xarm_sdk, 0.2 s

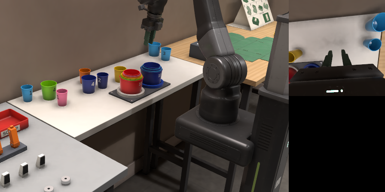R 583 -230 931, 16 0 -99, 1 -100 0, 28. Base. Camera -489 1200 1478, 54 -72 -42, -78 -62 6
arm.set_servo_cartesian([582.7, -229.9, 931.1, -179.9, -9.1, 0.3])
arm.set_gripper_position(219)
base.move(0.0, 0.0, 0.0)

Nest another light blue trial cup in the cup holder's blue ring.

arm.set_servo_cartesian([607.4, -278.0, 927.1, -180.2, -9.3, 0.2])
base.move(0.1, 0.0, 0.0)
